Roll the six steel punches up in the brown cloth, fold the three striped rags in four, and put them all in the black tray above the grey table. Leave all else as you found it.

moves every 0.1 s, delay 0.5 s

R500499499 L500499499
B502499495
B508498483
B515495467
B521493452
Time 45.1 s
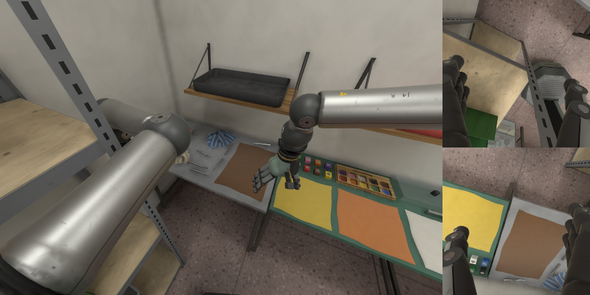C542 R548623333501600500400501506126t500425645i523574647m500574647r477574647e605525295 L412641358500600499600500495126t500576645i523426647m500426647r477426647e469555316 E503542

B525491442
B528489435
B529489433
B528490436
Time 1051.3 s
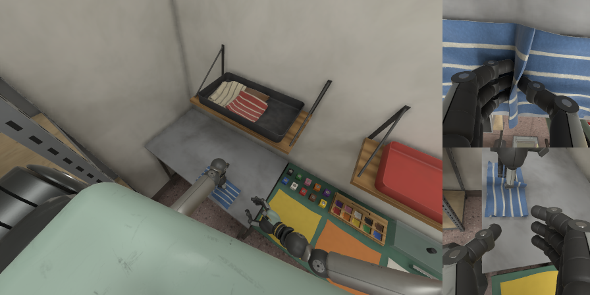C555 R534694300449553568567475570040t500471645i523528647m500528647r477528646e621605228 L493725340498600502577503437004t500510642i523489645m500489645r477490645e451638265 E523554

Lt500497499i500502500r500502500
L500500499i500502500m500504499
Lt500496499r500502500
hold
Li500502499m500504499r500502500
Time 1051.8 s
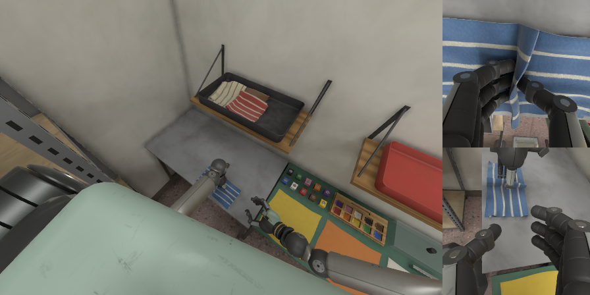C555 R534694300449553568567475570040t500471645i523528647m500528647r477528646e621605228 L494725340497600503577504437003t500509642i523490645m500488646r477490645e451638265 E523554

Lm500505499
Lt500496498i500503499
hold
Lr500502499
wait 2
L499498499
L499496499
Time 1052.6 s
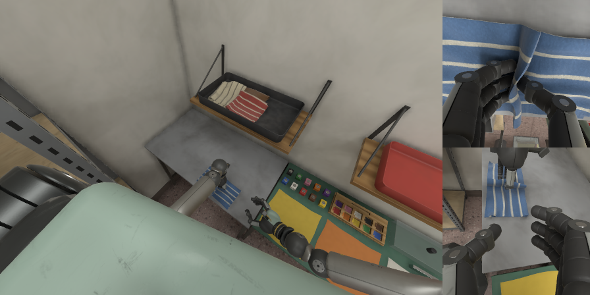C555 R534694300449553568567475570040t500471645i523528647m500528647r477528646e621605228 L494725340497600503577505437002t500509643i523491645m500489646r477492645e451638266 E523554

L499496500
L500495500
L500493500
L499491499
L499490499t500496499
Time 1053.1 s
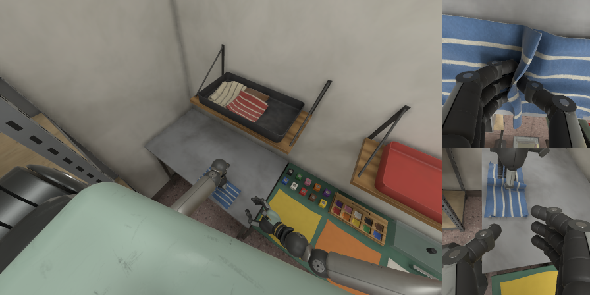C555 R534694300449553568567475570040t500471645i523528647m500528647r477528646e621605228 L494724340497600503577505437002t500509643i523492645m500489646r477492645e450638265 E523554

L499489499
L499489500
L499488500
L499487499t500496498m500506498
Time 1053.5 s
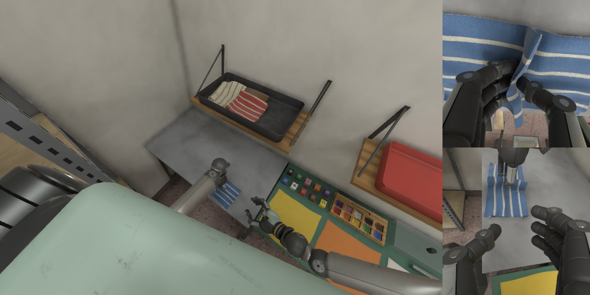C555 R534694300449553568567475570040t500471645i523528647m500528647r477528646e621605228 L494722340497600503577505437002t500509642i523492645m500489646r477493645e450639265 E523554

L499487499
L499491499r500502500
hold
hold
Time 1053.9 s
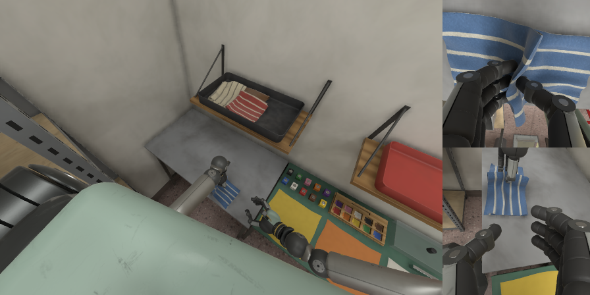C555 R534694300449553568567475570040t500471645i523528647m500528647r477528646e621605228 L494717340497600503577504437002t500508643i523493645m500488647r477493645e449639264 E523554

Lt500496499
Li500502500
hold
hold
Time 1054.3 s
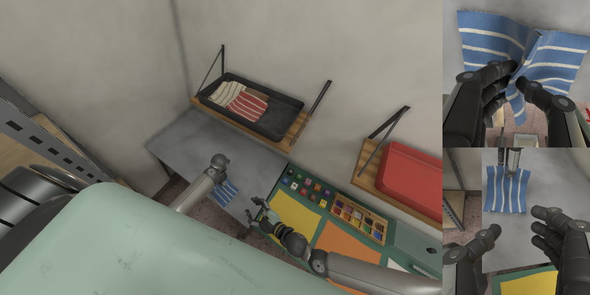C555 R534694300449553568567475570040t500471645i523528647m500528647r477528646e621605228 L494714340497600503577505437002t500508642i523493645m500488647r477494645e447639264 E523554

Lm500507498
Lt500495498
hold
L500495500501500500500i500502499r500502499
L500489500
L499486499502500500500
L499486499502500500500
L498487499502500501500r500501500
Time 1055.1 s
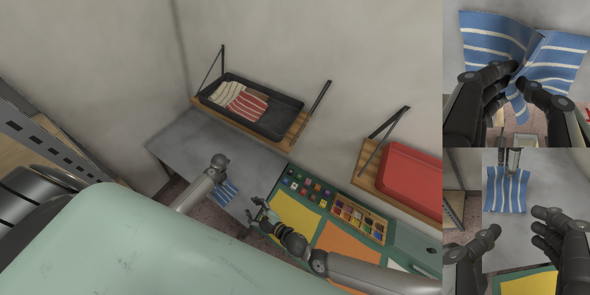C555 R534694300449553568567475570040t500471645i523528647m500528647r477528646e621605228 L494714340497600503577504437001t500507643i523493645m500488647r477494645e448639264 E523554

L499486500
L499486499502500500500
L499486499
L499486499502500500500
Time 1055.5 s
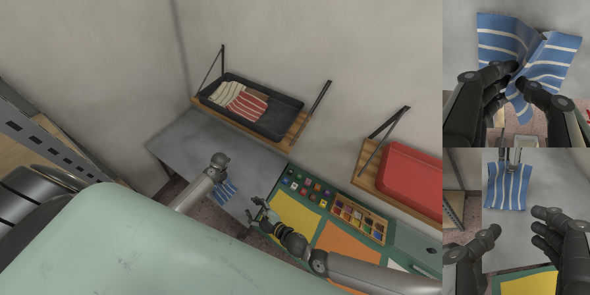C555 R534694300449553568567475570040t500471645i523528647m500528647r477528646e621605228 L494708340497600506577506437001t500507643i523494645m500488647r477494645e445639263 E523554

L500486500502499500500
L500485500
L500482500502498499500
L500481500502497498500
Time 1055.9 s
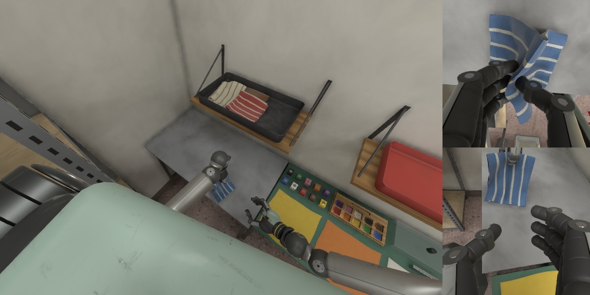C555 R534694300449553568567475570040t500471645i523528647m500528647r477528646e621605228 L494702340496600508577509437001t500507643i523494645m500488647r477494645e442639263 E523554

L499482500501497497500
L499481500502497497500
L500481500502497498500
L500481501502497498500
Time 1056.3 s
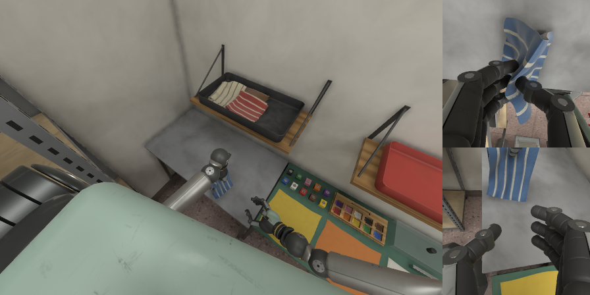C555 R534694300449553568567475570040t500471645i523528647m500528647r477528646e621605228 L494696340496599511578510439001t500507643i523494645m500488647r477494645e439638264 E523554

L500481501501497498500
L500488500501498499500
L500495499
hold
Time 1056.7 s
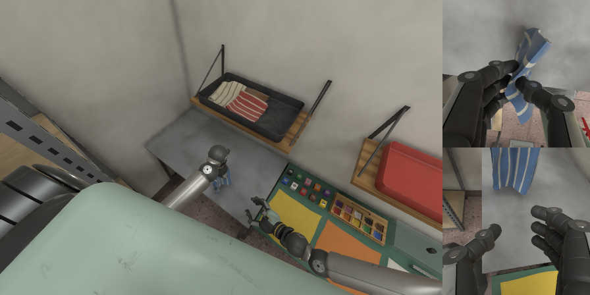C555 R534694300449553568567475570040t500471645i523528647m500528647r477528646e621605228 L494688341500599514582508443001t500507643i523494645m500488647r477494645e437638264 E523554

hold
hold
hold
hold
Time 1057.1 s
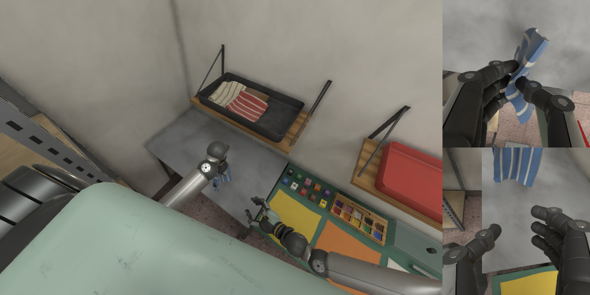C555 R534694300449553568567475570040t500471645i523528647m500528647r477528646e621605228 L495682341501599515583508445001t500507643i523494645m500488647r477494645e436638265 E523554

hold
hold
hold
hold
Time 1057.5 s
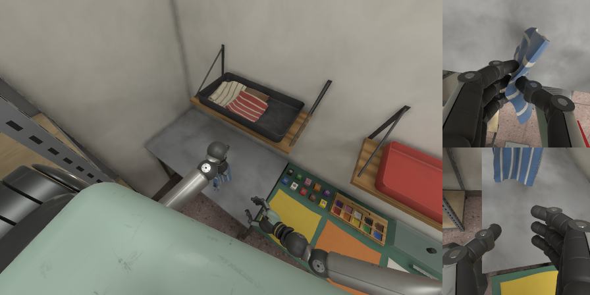C555 R534694300449553568567475570040t500471645i523528647m500528647r477528646e621605228 L495682341501599515583508445001t500507643i523494645m500488647r477494645e436638265 E523554

hold
hold
hold
hold
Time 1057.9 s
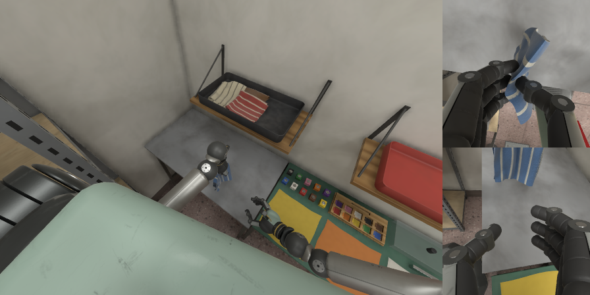C555 R534694300449553568567475570040t500471645i523528647m500528647r477528646e621605228 L495682341501599515583508445001t500507643i523494645m500488647r477494645e436638265 E523554

hold
hold
hold
hold
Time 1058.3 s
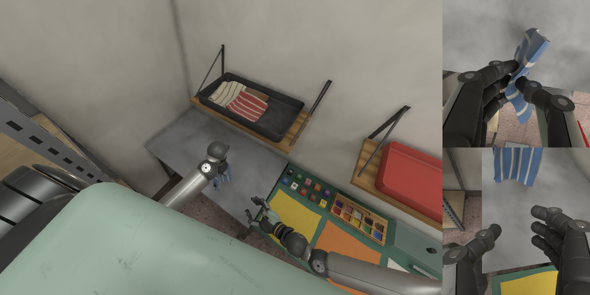C555 R534694300449553568567475570040t500471645i523528647m500528647r477528646e621605228 L495682341501599515583508445001t500507643i523494645m500488647r477494645e436638265 E523554

L500493501501494497500
L501487502502489495500
L501485502502487495500
L501485501502487495500
L501485502502487495500
L501485502501487495500
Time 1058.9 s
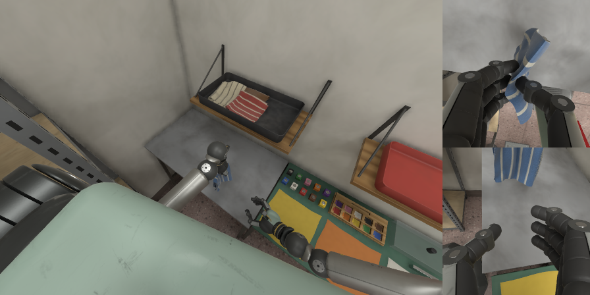C555 R534694300449553568567475570040t500471645i523528647m500528647r477528646e621605228 L495682341501599516584508446001t500507643i523494645m500488647r477494645e436638265 E523554

L501485502501488495500
L502484502502488495500
L502485501502487495500
L502485501502487495500e498499503
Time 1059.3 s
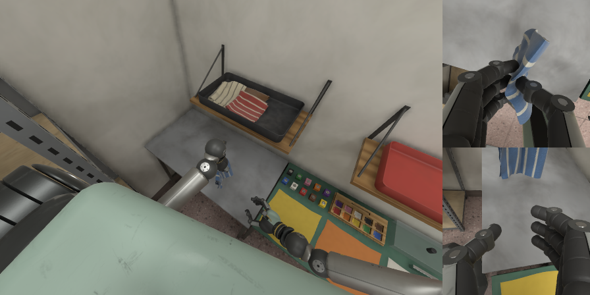C555 R534694300449553568567475570040t500471645i523528647m500528647r477528646e621605228 L496676342506598519593502464001t500507643i523494645m500488647r477494645e435638265 E523554

L501485502502487494500e498499503
L501484502502487494500e497499505
L502482502501488493500e499499506
L503479502501489492500e502500505
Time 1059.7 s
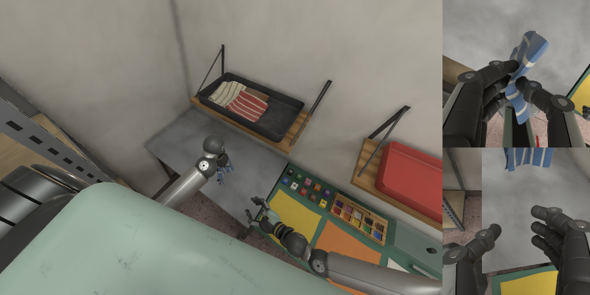C555 R534694300449553568567475570040t500471645i523528647m500528647r477528646e621605228 L497669343509597523598495483001t500507643i523494645m500488647r477494645e434638268 E523554

L503478502501489492500e503500504
L503479502501489492500e503499505
L504479503501489492500e502499506
L503479502501489492500e502499507
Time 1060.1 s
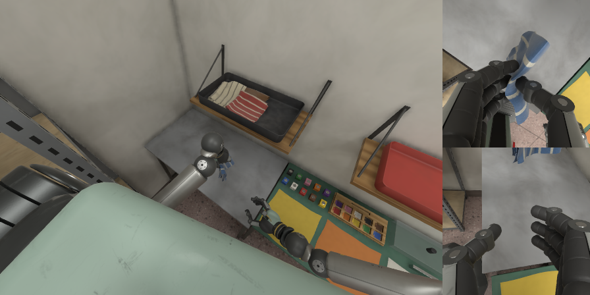C555 R534694300449553568567475570040t500471645i523528647m500528647r477528646e621605228 L498662345513595528599486502001t500507643i523494645m500488647r477494645e432637269 E523554

L503478502501489492500e501499507
L503478502501488492500e500498509
L504479502501488492500
L504479502501489492500
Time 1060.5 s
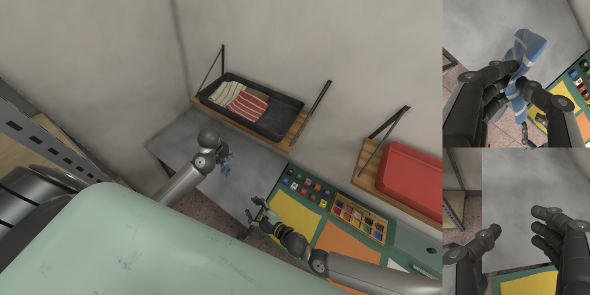C555 R534694300449553568567475570040t500471645i523528647m500528647r477528646e621605228 L500653346519593532595474519001t500507643i523494645m500488647r477494645e433637271 E523554

L505476503501492490500
L506472503501495488500
L507470503501496487500
L508469503501497487500
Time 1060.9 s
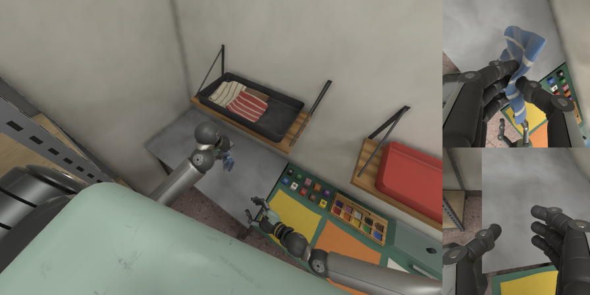C555 R534694300449553568567475570040t500471645i523528647m500528647r477528646e621605228 L501644347524590537586462534001t500507643i523494645m500488647r477494645e432636275 E523554

L509469503501498487500
L509469504502498486500
L508470504502497486500
L509470503501497487500
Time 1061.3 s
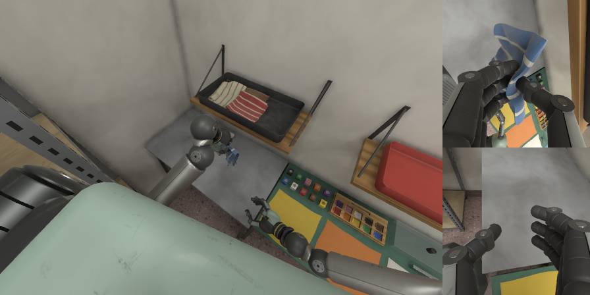C555 R534694300449553568567475570040t500471645i523528647m500528647r477528646e621605228 L504633349534584541574449543001t500507643i523494645m500488647r477494645e439637275 E523554

L513473501501497488500
L516477500501496490500
L519481499500496493500
L522485497499496495500
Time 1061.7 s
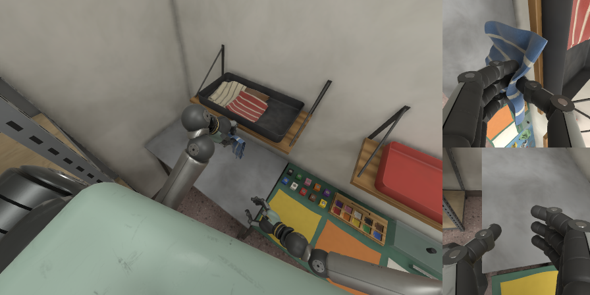C555 R534694300449553568567475570040t500471645i523528647m500528647r477528646e621605228 L509619351549575544560434544001t500507643i523494645m500488647r477494645e452637274 E523554

L523487497499495496500
L523488496499495497500
L523488496500496497500
L521489497500497496500
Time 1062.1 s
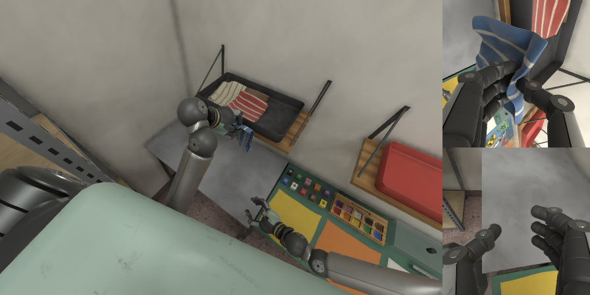C555 R534694300449553568567475570040t500471645i523528647m500528647r477528646e621605228 L515608352559565548546424547001t500507643i523494645m500488647r477494645e459636276 E523554

L512493498499498497500
L504497498
hold
hold
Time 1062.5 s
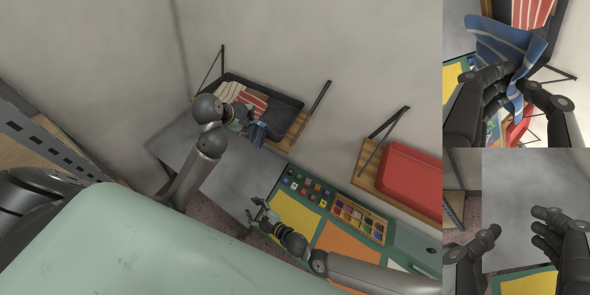C555 R534694300449553568567475570040t500471645i523528647m500528647r477528646e621605228 L526603351558563551539423551001t500507643i523494645m500488647r477494645e456634285 E523554

hold
hold
hold
L498499499
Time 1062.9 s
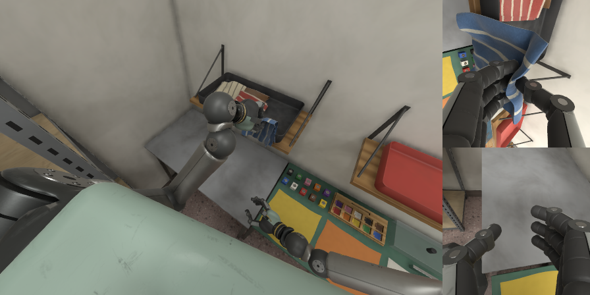C555 R534694300449553568567475570040t500471645i523528647m500528647r477528646e621605228 L531600351559562552535422552001t500507643i523494645m500488647r477494645e456633287 E523554

hold
hold
hold
hold
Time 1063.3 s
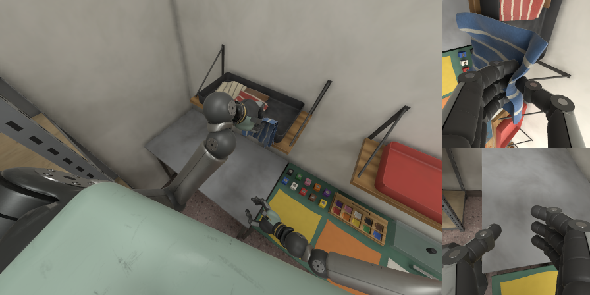C555 R534694300449553568567475570040t500471645i523528647m500528647r477528646e621605228 L531600351559562552535422552001t500507643i523494645m500488647r477494645e457633287 E523554

hold
hold
hold
L505500506499499502500
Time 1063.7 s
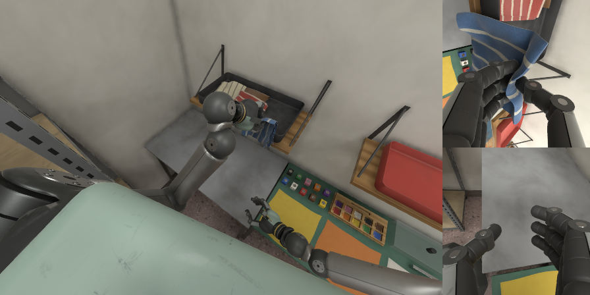C555 R534694300449553568567475570040t500471645i523528647m500528647r477528646e621605228 L531600351559562552535422552001t500507643i523494645m500488647r477494645e457633287 E523554

L511501512498498503500
L513502515498498503500
L514503515498499503500
L513502515498499503500
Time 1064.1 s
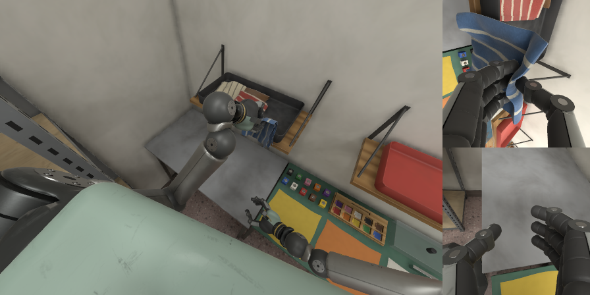C555 R534694300449553568567475570040t500471645i523528647m500528647r477528646e621605228 L531600351559562552535422552001t500507643i523494645m500488647r477494645e457633287 E523554

L512502514498498504500
L511503514497498505500
L511503515497498505500
L512503516497499505500
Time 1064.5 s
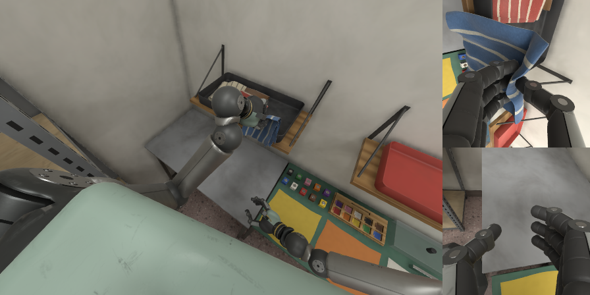C555 R534694300449553568567475570040t500471645i523528647m500528647r477528646e621605228 L536602356555566552537426555001t500507643i523494645m500488647r477494645e461629293 E523554

L512504516496499506500
L511504515496498507500
L511504515497498507500
L511504516497498506500
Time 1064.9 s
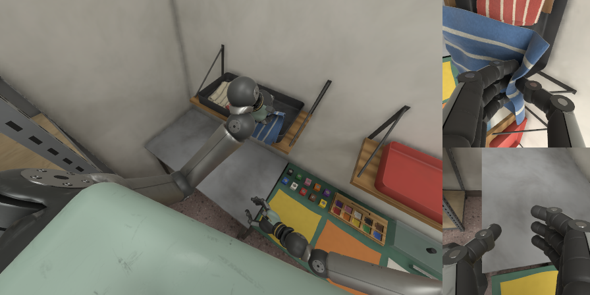C555 R534694300449553568567475570040t500471645i523528647m500528647r477528646e621605228 L542603363549572550541431559001t500507643i523494645m500488647r477494645e466624301 E523554

L510504514497499506500
L506502508498499504500
hold
hold
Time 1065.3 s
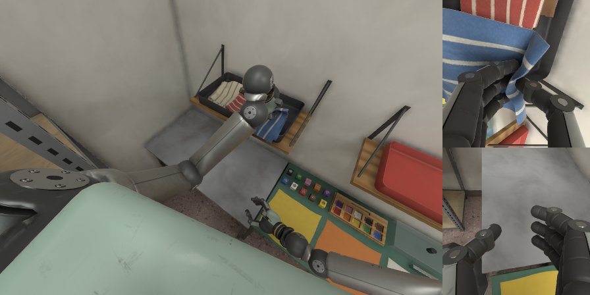C555 R534694300449553568567475570040t500471645i523528647m500528647r477528646e621605228 L547606371540579547546439564001t500507643i523494645m500488647r477494645e472617307 E523554

hold
hold
hold
hold
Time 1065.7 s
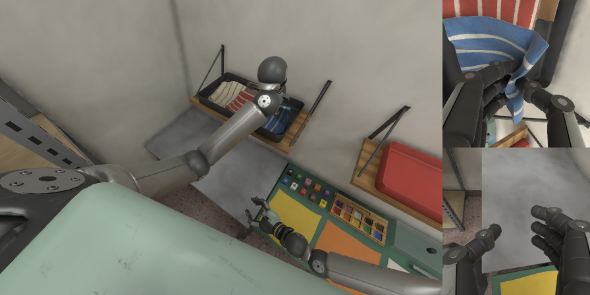C555 R534694300449553568567475570040t500471645i523528647m500528647r477528646e621605227 L551608376533583544549445567001t500507643i523494645m500488647r477494645e476613310 E523554

hold
L502502503498500501500
L505505508497500502500
L507506510497500503500
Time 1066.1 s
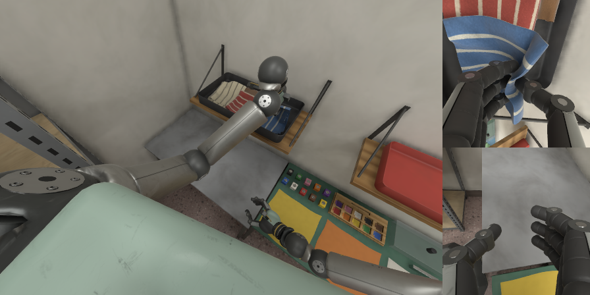C555 R534694300449553568567475570040t500471645i523528647m500528647r477528646e621605228 L551608376533583544549444567001t500507643i523494645m500488647r477494645e476613310 E523554

L507506510496500503500
L507506510496500503500
L506506510497500503500
L506506509497500503500e515484505
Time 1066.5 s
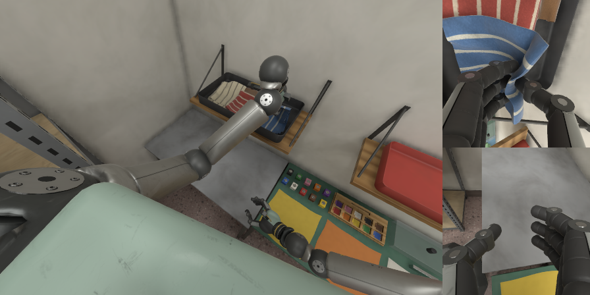C555 R534694300449553568567475570040t500471645i523528647m500528647r477528646e621605228 L553609377532585542550447569001t500507643i523494645m500488647r477494645e479612310 E523554

L505507509496500503500e516483505
L505506508e514487501
L504506506499500502500e511491499
L503506505
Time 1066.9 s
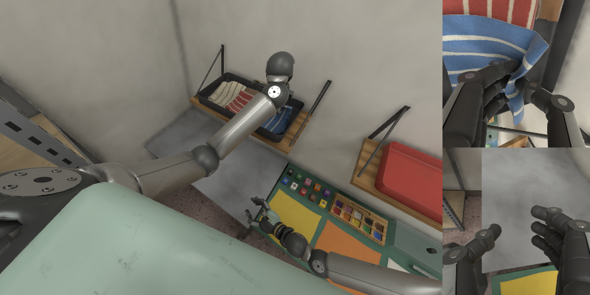C555 R534694300449553568567475570040t500471645i523528647m500528647r477528646e621605227 L556612382527589537552454572001t500507643i523494645m500488647r477494645e485607311 E523554

L502506505500500501500
L502506505499500501500
L503506505
L503507505500500501500
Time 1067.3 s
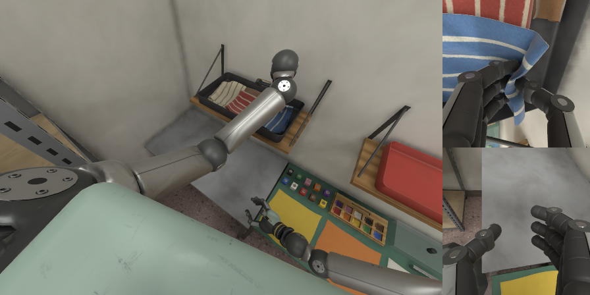C555 R534694300449553568567475570040t500471645i523528647m500528647r477528646e621605227 L559616386524591533554459573001t500507643i523494645m500488647r477494645e490601312 E523554

L502507505500500501500
L502507504499500501500
L502506504
L501503502
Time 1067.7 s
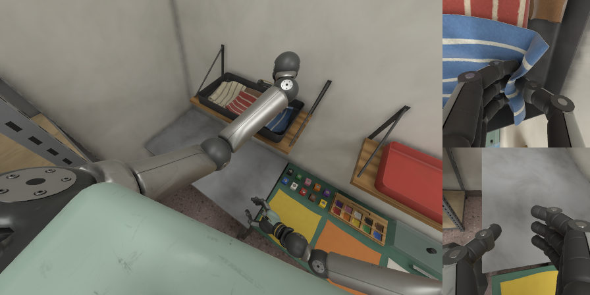C555 R534694300449553568567475570040t500471645i523528647m500528647r477528646e621605227 L561619389522592532555461574001t500507643i523494645m500488647r477494645e493599312 E523554

hold
L498499499
hold
hold
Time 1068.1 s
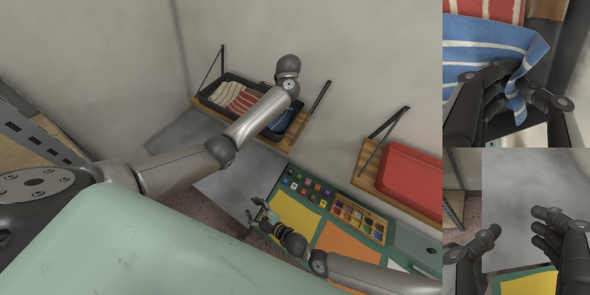C555 R534694300449553568567475570040t500471645i523528647m500528647r477528646e621605227 L563623391521593531556462574001t500507643i523494645m500488647r477494645e496597311 E523554

hold
L499498500t500497499i500500501m500506498r500499500
L500498502t500505501i500493501m500499499r500493501
L501497503t500514502i500486501m500491499r500486501
L501498502t500517502i500484501m500489499r500484501
L501497502t500515502m500490500
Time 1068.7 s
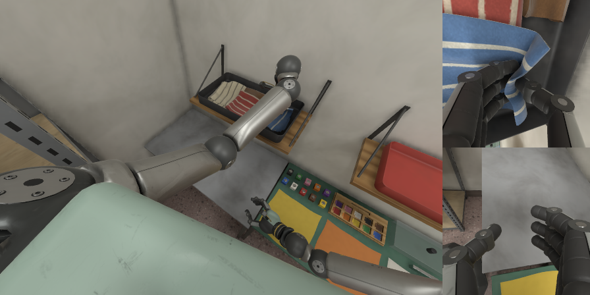C555 R534694300449553568567475570040t500471645i523528647m500528647r477528646e621605227 L563623391521593532555462574001t500507643i523494645m500488647r477494645e496597311 E523554

L501496503500500500500
L501495503t500504500
L501494503
L501492503501500500500
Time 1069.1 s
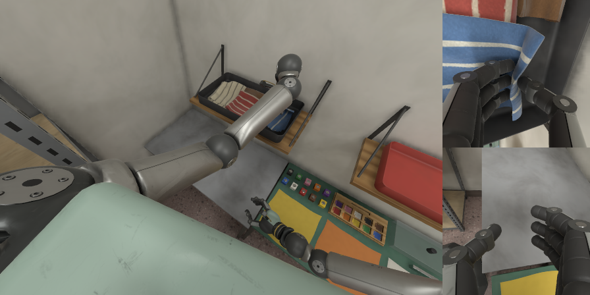C555 R534694300449553568567475570040t500471645i523528647m500528647r477528646e621605227 L564623393521593531555462574016t500516644i523483646m500483646r477483646e497595311 E523554

L501491503502500499500
L501492502
L501491502501500499500
L501491503
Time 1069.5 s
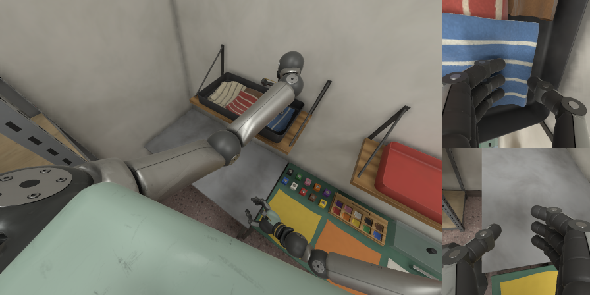C555 R534694300449553568567475570040t500471645i523528647m500528647r477528646e621605227 L565621394521593531556463574030t500525645i523477647m500477647r477477646e499592312 E523554

L500491502501500499500
L498489500502500498500
L497487499503500498500
L496486498504499498500
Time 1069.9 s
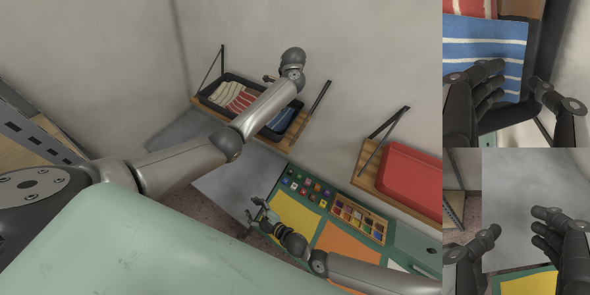C555 R534694300449553568567475570040t500471645i523528647m500528647r477528646e621605227 L566618396521592533555461574030t500525645i523477647m500477647r477477646e500590313 E523554

L496485498504500498500
L496486498503500498500
L496486498503500497500
L496487498503500497500
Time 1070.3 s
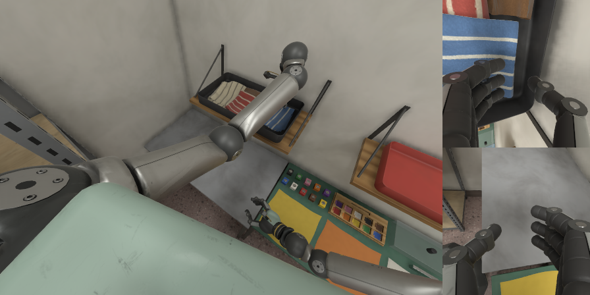C555 R534694300449553568567475570040t500471645i523528647m500528647r477528646e621605227 L567613397523591536554458572030t500525645i523477647m500477647r477477646e499589313 E523554

L497487497503500498500
L497491498
hold
L498499499
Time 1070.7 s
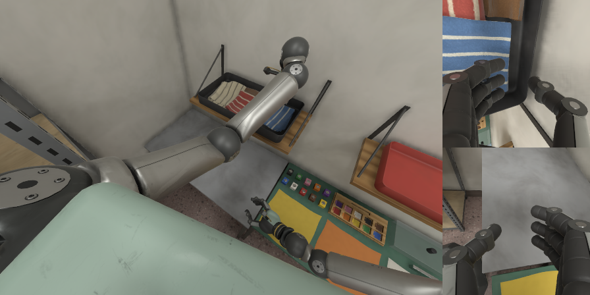C555 R534694300449553568567475570040t500471645i523528647m500528647r477528646e621605227 L566607396526588540553452570030t500525645i523477647m500477647r477477646e498591314 E523554

hold
Rt500498500i500502500m500502500r500501500 L496498497501500499500t500502500i500498500m500498500r500498500
Rt500495500i500505500m500505500r500505500 L485493487503501496500t500505500i500495500m500494500r500495500
Rt500492500i500508500m500508500r500508500 L474488475504501493500t500509500i500492500m500491500r500492500
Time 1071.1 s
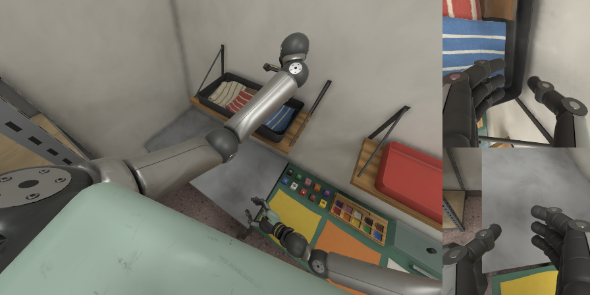C555 R534694300449553568567475570040t500471645i523528647m500528647r477528646e621605227 L566604396528586543552449569030t500525645i523477647m500477647r477477646e497592314 E523554

Rt500489500i500511500m500510500r500511500 L468486469504501492500t500511500i500489500m500489500r500489500
Rt500488500i500512500m500512500r500512500 L468486469505502492500t500512500i500488500m500489500r500488500
Rt500487500i500512500m500512500r500512500 L469487469505502492500t500513500i500488500m500488500r500488500e468529492
Rt500487500i500512500m500512500r500512500 L469489469504502492500t500513500i500488500m500488500r500488500e469527490
Rt500487500i500512500m500512500r500512500 L468493469504503493500t500513500i500488500m500488500r500488500
